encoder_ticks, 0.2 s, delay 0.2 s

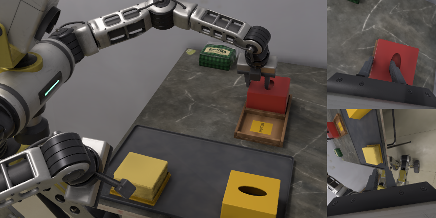R joints 146 82 -126 119 -45 78 39, 333 -234 171, 2 62 -79, -3 -78 -62, 20. L joints 110 34 -123 56 -92 85 -75, 594 405 81, 9 45 -89, 100 -8 6, 45. Torso joints 230. Base. Camera 594 -834 756, -20 82 -54, 97 24 1
3706,2978,609,3405,1537,2939,2495,20,3294,2433,652,2690,1005,3017,1197,45,230,0,0,2048

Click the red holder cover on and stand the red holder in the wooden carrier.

3706,2978,609,3405,1536,2939,2496,20,3260,2406,667,2597,1039,3028,1129,38,230,0,0,2048
